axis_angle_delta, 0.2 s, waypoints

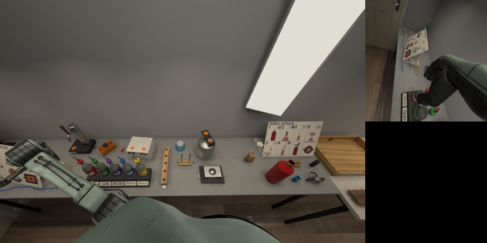R -230 666 372, 0 0 -100, -31 95 0, 56, tips 19 19 148, 27 94 150, 5 94 150, -16 95 146. Base. Head 51 46. Camera 81 63 982, 44 54 -72, 78 -63 0

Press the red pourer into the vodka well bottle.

done
